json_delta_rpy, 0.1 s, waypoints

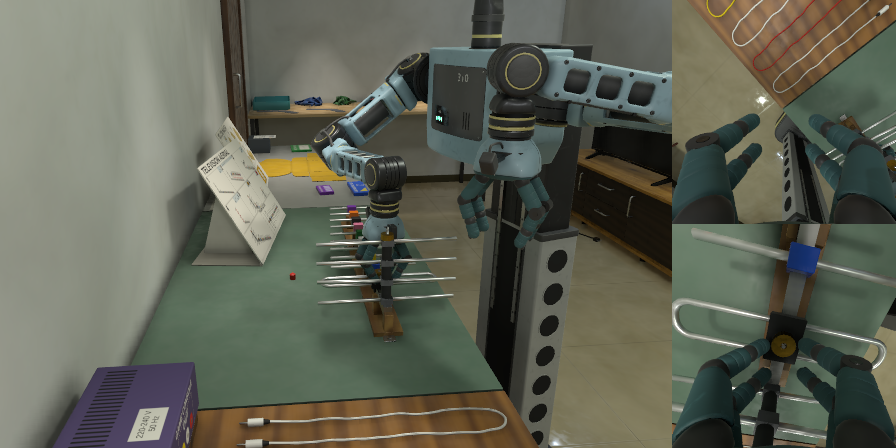R 300 37 90, 1 -1 -100, -100 5 -1, 28, tips 18 -22 131, 19 23 131, -19 22 131, -19 -22 131. L 294 409 310, 0 0 -100, 56 -83 0, 50, tips 19 33 131, 19 -33 131, -19 -33 131, -19 33 131. Base. Camera 775 1015 579, -33 -88 -33, -93 36 -1

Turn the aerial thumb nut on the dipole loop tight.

{"right": {"position": {"x": -15.3, "y": -6.3, "z": -0.3}, "rotation": {"roll": -0.2, "pitch": 0.0, "yaw": 50.1}, "grip": 0.25, "thumb": {"thumb_x": 0.0, "thumb_y": 0.2, "thumb_z": 0.0}, "index": {"index_x": 0.0, "index_y": 0.7, "index_z": 0.0}, "middle": {"middle_x": 0.0, "middle_y": -0.3, "middle_z": 0.1}, "ring": {"ring_x": 0.0, "ring_y": 0.2, "ring_z": 0.1}}, "left": {"position": {"x": 0.2, "y": -0.8, "z": 0.4}, "rotation": {"roll": -0.2, "pitch": 0.2, "yaw": -0.1}, "grip": 0.44, "thumb": {"thumb_x": 0.0, "thumb_y": 0.8, "thumb_z": 0.9}, "index": {"index_x": 0.0, "index_y": -0.2, "index_z": 0.0}, "middle": {"middle_x": 0.0, "middle_y": 0.0, "middle_z": -0.1}, "ring": {"ring_x": 0.0, "ring_y": 0.1, "ring_z": -0.1}}}
